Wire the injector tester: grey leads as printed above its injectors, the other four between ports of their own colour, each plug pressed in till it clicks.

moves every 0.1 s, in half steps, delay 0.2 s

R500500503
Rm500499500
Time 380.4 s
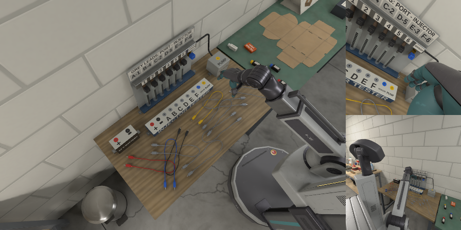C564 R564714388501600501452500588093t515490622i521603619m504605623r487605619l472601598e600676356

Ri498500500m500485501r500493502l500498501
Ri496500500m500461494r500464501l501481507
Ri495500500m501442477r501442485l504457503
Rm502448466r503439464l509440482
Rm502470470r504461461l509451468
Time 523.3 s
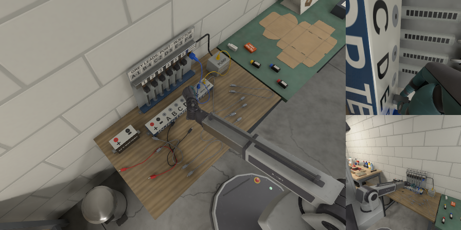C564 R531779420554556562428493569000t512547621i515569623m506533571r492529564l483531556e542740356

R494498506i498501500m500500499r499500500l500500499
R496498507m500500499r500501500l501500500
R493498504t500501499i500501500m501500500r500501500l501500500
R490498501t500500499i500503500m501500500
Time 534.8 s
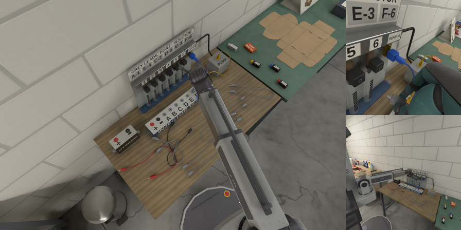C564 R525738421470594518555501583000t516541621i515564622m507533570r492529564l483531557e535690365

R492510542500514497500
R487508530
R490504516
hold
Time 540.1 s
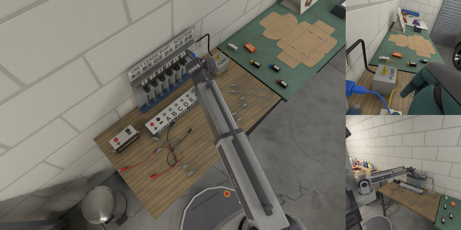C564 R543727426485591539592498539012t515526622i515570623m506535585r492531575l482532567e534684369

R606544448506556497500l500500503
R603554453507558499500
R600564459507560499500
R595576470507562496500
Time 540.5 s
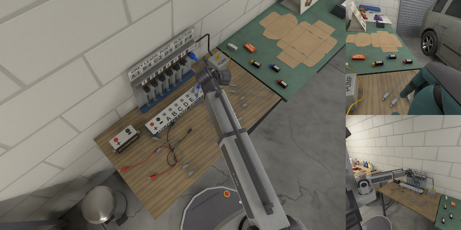C564 R565733414502588547600496503012t515526622i515569623m506536587r492532578l482532570e544690363

R588586480507564496500
R581596490508564497500
R571604500507564499500
R555606510507558499500
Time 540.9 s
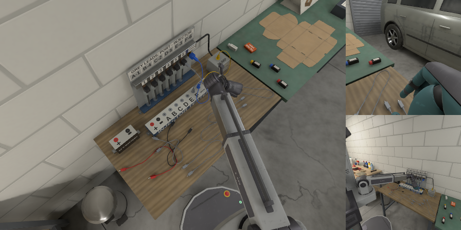C564 R586748407524585547592496460012t515526622i515569623m506536587r492532578l482532570e553705367

R540602517506548500500
R525588517503534500500
R514572514501520499500
R507552510
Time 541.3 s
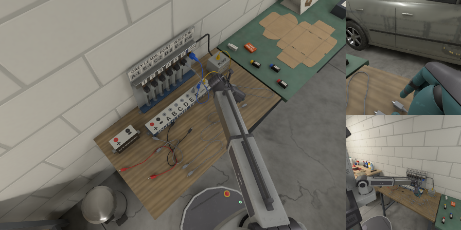C564 R599770408542582538568499426012t515526622i515569623m506536587r492532578l482532570e560724383

R503538506
R500518503
hold
hold
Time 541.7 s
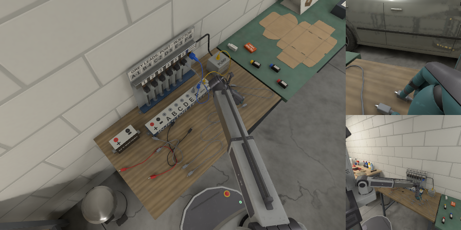C564 R602782410546581535561500421012t515526622i515569623m506536587r492532578l482532570e562735389

hold
hold
R510504510499502501500i500497500
R520508520500506503500t501502500i500498500
R525518523500506503500
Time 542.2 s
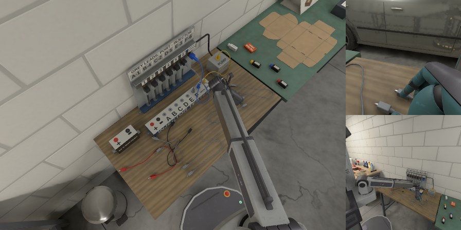C564 R602782410546582535561500421012t515526622i515569623m506536587r492532578l482532570e562736389

R524526521500506500500t500502500
R517528514500504500500
R508526508
R503520503
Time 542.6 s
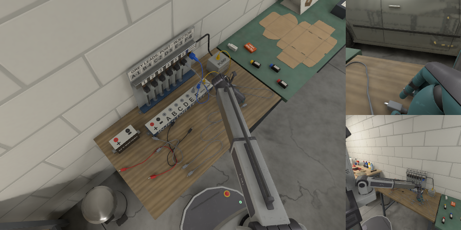C564 R607787414547582533557500418009t515527622i515567623m506536587r492532578l482532570e567739395

R500514503
hold
hold
hold
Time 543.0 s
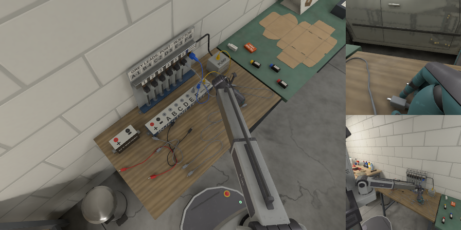C564 R608791415547582533557500418009t515528622i515567623m506536587r492532578l482532570e568742396

Rt500502500i500496499
Rt500504500i501494499
Ri500496499
Rt500504500i500501500
Rt499504500
Ri499503501
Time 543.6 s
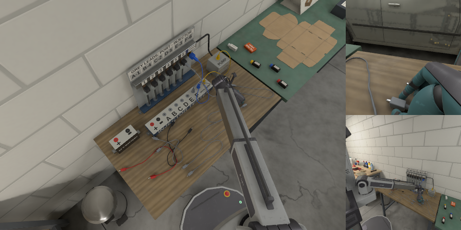C564 R607791415546582533557500418003t515531622i516562622m506536587r492532578l482532570e568743396

Rt499504500i499507501
Rt500504500
R500502500t500504500i500504500
Rt499504500
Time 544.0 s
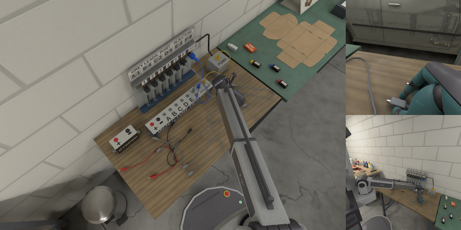C564 R607791415546582533557500418002t515534622i515567623m506536587r492532578l482532570e568743396

Rt499504500
Rt499504500
Rt499504500i500502500
Rt499504499
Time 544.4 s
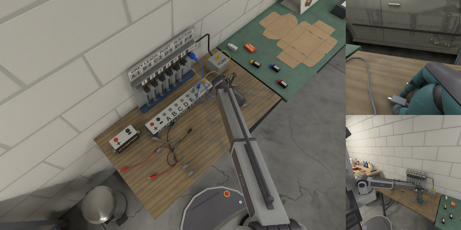C564 R607791415546582533557501418001t516538622i515570623m506536587r492532578l482532570e568743396

Rt499505499i500502500
Rt499504498i500497500m500499498r500499499l500500499
Ri500496500m500498496r500499496l501500497
Rm500498496l501499497
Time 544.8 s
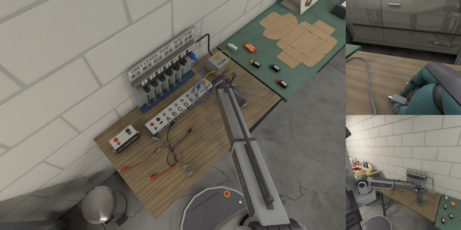C564 R607791415546582533557501418000t516540622i515572623m506537587r492532578l482532570e568743396

Rt499503499i500498500m500498496r500499496l501499496
Rt500509497i501492499m500498496r500499496
Ri501493499m500498496r500499496l501500496
Ri501493499m500498496r500499496l502500496
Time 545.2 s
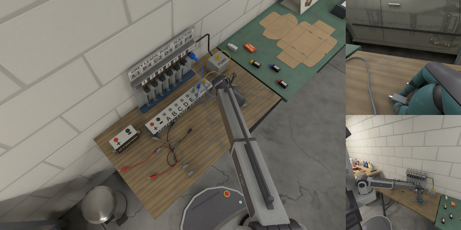C564 R608791415546582533557500418000t516541622i515569623m506536585r492531575l482531567e568743396

R499498501t500509497m500498496r500499496l502500496
R500494500m500499496r500499496l501500496
R500486500m500499496r500499496l500500497
R500478500i501493499m501499496r500499496l500500497
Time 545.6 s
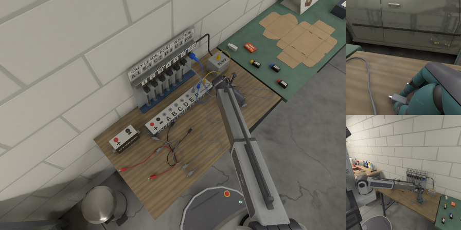C564 R607791415546582533557500418000t517542622i516567623m506535582r492530570l484531562e568743396

R499464501503500500500i501492499m501499496r500500496
R497448503506500500500
R497426503508500500500m500499496r499500497
R496406501513500501500t500509496i501491498m500499496
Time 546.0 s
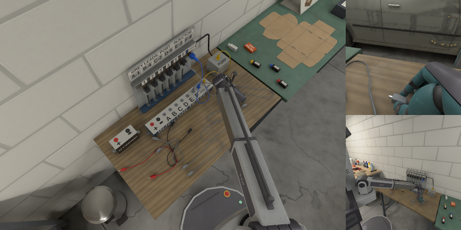C564 R607787415546582533557501418000t517543622i516568623m506535580r492528566l483531558e568738396

R496388501513496504500
R497374503511490508500t500510496m500499496
R499368504511486511500t500511496i501488498m500499496
R497366506510484513500t500513495i501486498m500499496
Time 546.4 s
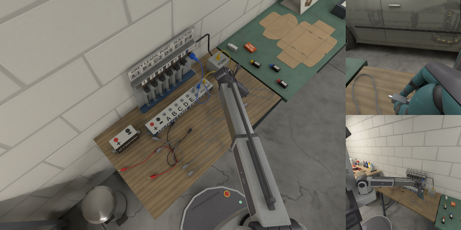C564 R607767415544580540558509419000t517543621i515568623m507534576r492528564l483531557e568721392

R497368506507480513500t501515494i502484497m500499497
R499366504507476513500t502517492i503481496m500499497
R499368504507474513500t502519491i503480495
R499368504507472513500t502520490i503479494
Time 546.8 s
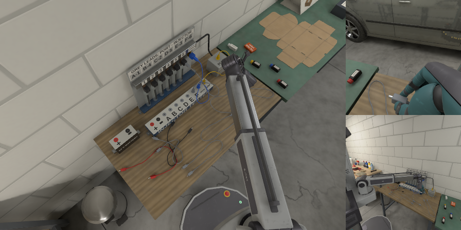C564 R606739417531581550566519427000t516544622i515567623m507534573r492528564l483531557e571693385

R497368506507470510500
R497368506507466510500
R499368507507464507500
R499368507507462504500
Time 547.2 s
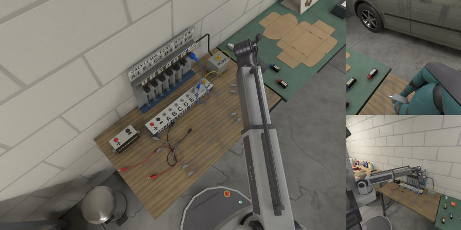C564 R605711418513580558576529442000t516544622i515567623m507533572r492528564l483531557e575667378

R497368508508462503500
R496368510507460501500
R492370506508458497500
R484370501510454496500
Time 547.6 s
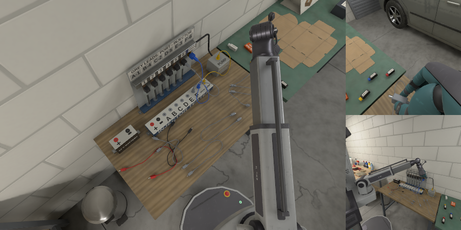C564 R603682419493578562587535466000t516544622i515567623m507533572r492528564l483531557e581643371

R467380487510452493500
R448396467510448490500
R426430446508444489500
R411472431504442487500
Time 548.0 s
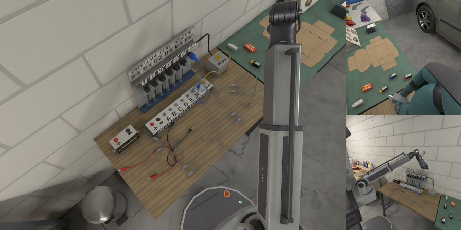C564 R599655419475575561594533498000t516544622i515567623m507533571r492528564l483531557e584621363

R404502421504440484500
R400510417506440483500
R400510417506440483500
R400506417507438482500
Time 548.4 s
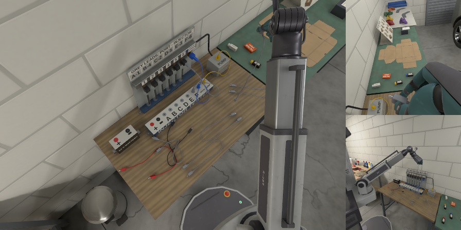C564 R582646404459576550589523538000t516544622i515567623m507533571r492528564l483531557e578617344

R398504418508438480500
R398502418508438480500
R398502418507436482500
R398502418506436480500
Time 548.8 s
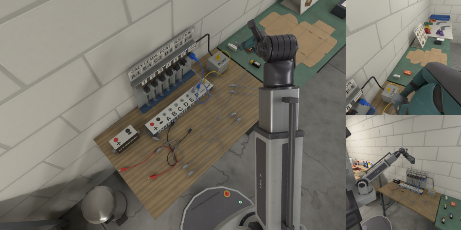C564 R560647386451580535567509574000t516544622i515567623m507533571r492528564l483531557e570621325

R397504419506436480500
R397506419506434480500
R414530434503438480500
R445570462500446480500
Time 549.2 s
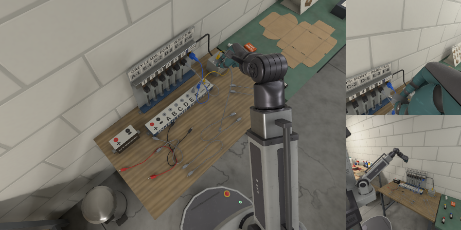C564 R539648367452586517528496596000t516544622i515567623m507533571r492528564l483531557e563622312

R486600497496456482500
R524612530494466483500
R547614550494474486500
R554612554497478489500
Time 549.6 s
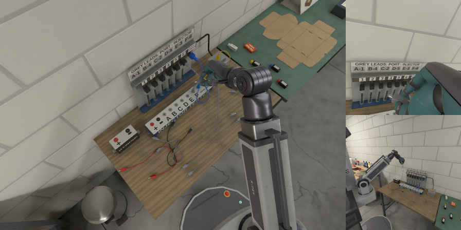C564 R527660357462593501488494599000t516544622i515567623m507533571r492528564l483531557e559631310

R554612554499480490500
R555612552500484492500
R555612552501486493500
R554610551504488496500
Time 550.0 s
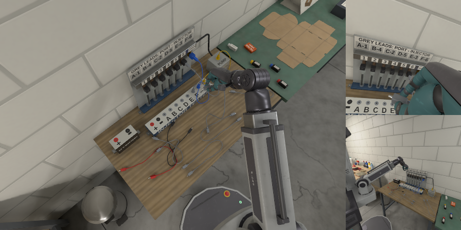C564 R538684367471595492470498595000t516544622i515567623m507533571r492528564l483531557e568647323

R554610551504490496500
R551610551504492496500
R542614551501492496500
R531618551499490499500
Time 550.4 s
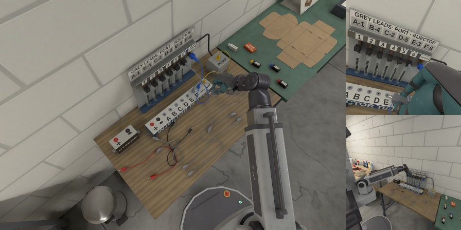C564 R548705376474596491462498592000t516544622i515567623m507533571r492528564l483531557e577666333

R507618547497490489500
R477616542500490472500
R448602530507494453500t503521490i503480495
R426580517514498441500
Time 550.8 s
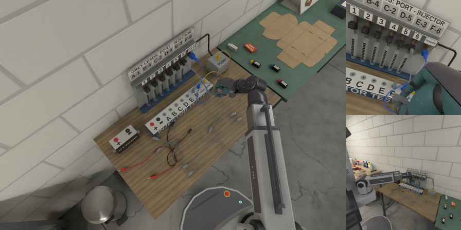C564 R556733387478597488454500589000t516544622i515567623m507533571r492528564l483531557e583685345

R415556506524496436500
R411540499533494439500
R411532496540488443500
R414530496544482448500
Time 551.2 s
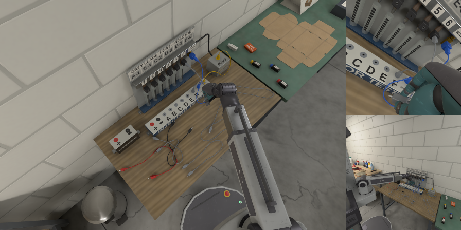C564 R545751392517599497452511587000t516545621i515568623m507533571r492528564l483531557e558696347

R417534504545476452500
R421538514545472458500
R432546534542468460500
R453552558538468465500
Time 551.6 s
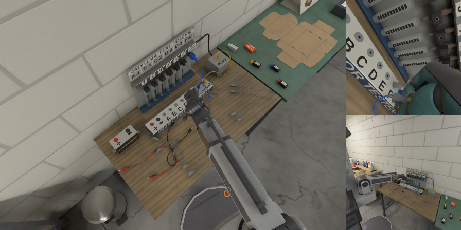C564 R528758393550581529445505583000t517545621i515568623m507533571r492528564l483531557e532708335

R479550572530474473500
R500540571520486483500
R514526559
R517516545503500497500
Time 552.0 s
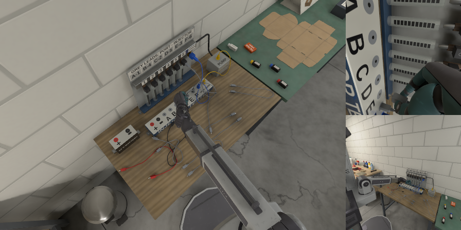C564 R518767404558555559429500570000t517545621i515568623m507533571r492528564l483531557e522728336

R511508528t501516492i503481496
R506504514t500510496i502488498m500499498
Rt500508496i502490498
hold
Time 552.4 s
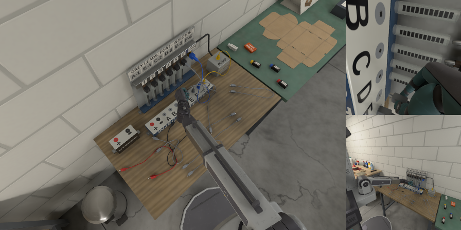C564 R520772413560551562427501569000t517545621i515568623m507533571r492528564l483531557e523734344

Rt500509496i501490498
hold
R504502499501500501500
R508504494506500503500
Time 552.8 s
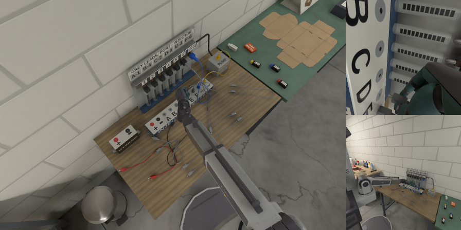C564 R521772414559551562427500569000t517544621i516568623m507533570r492528564l483531557e523734344

R507506493
R504504496501500501500
hold
hold
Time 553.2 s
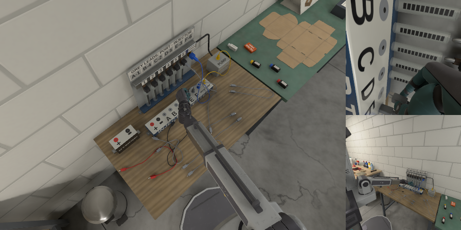C564 R522772413559550564427498569000t517544621i515568623m507533570r492528564l483531557e525735343

R500502503
R500508503
R500514506499502499500
R500512506
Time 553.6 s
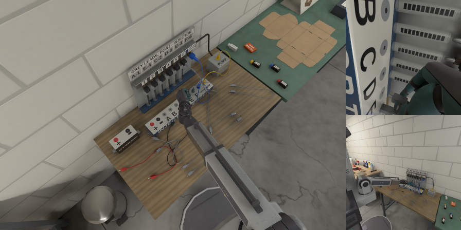C564 R522773413559550564427497569000t517544621i515568623m507533570r492528564l483531557e525735343

R500508503
R500508500
R501508501
R501510501
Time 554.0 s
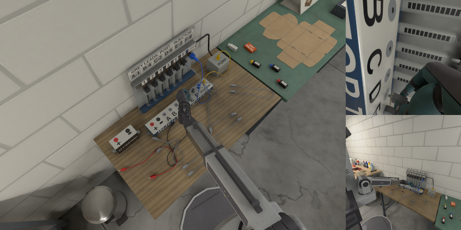C564 R522775413559550563428498569000t517544621i515568623m507533570r492528564l483531557e524737344

R501512501
R501508501
Rt501512495i501488498
Rt502514494i502486497
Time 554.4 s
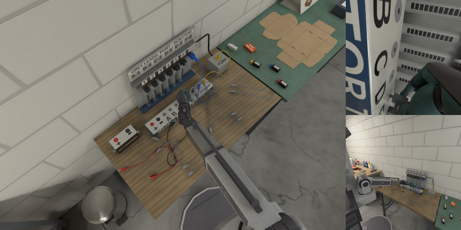C564 R522777413559550563428498569000t516544621i515568623m507533570r492528564l483531557e524739344

Rt502515493i502483497
R501504501t503520490i503478495m501500500
R501506501501500499500t505530482i506467488m500500501r500501499l501500501
R501510499504498496500t506533479i507463486
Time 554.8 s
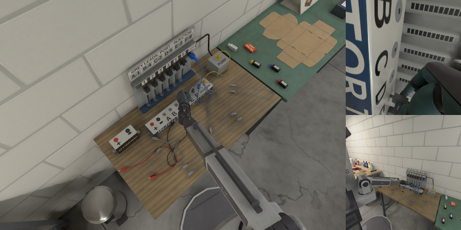C564 R522777413559550563428498569000t516544621i515568623m507533570r492528564l483531557e524739344

R501512499506500494500m500499500
R503514500506500494500t506533479m500499499r500500498
R504516501i507463485
R504518501500500497500
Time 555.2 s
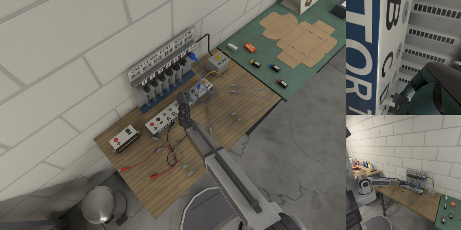C564 R522777413560547565428498569000t516545621i515567623m507533571r492529565l483531557e524741343

R504518501
R504516501
R506514503
Rt508530481
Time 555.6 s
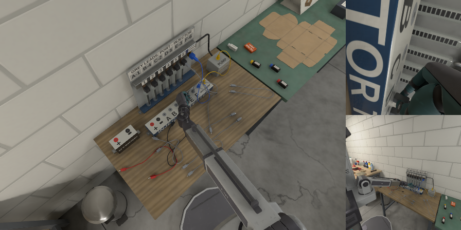C564 R522779413561544566427498569000t514547620i515569623m506533571r492529564l483531557e524743342

hold
hold
R500504503t504516492i503480495r500500499l501500500
R497498506t500501500i500501500m500500499r500500501l500500501
R496498507t499500500m500501500r499500500l500500501
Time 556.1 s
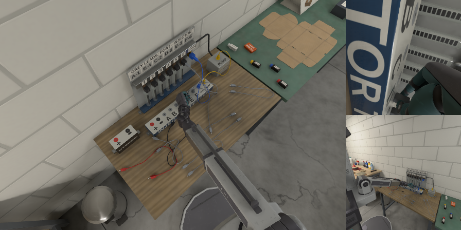C564 R522779413561544566427497569000t514547620i515569623m506533571r492529564l483531557e524743342

R496498507t500500499i500501500m500500499r500500499l500500501
R493498504t500501499i500501500m500500499r500500499l501500500
R489498500t500501499i500502500
R483498494t500498499i500505500m500500501r500500501l500500501
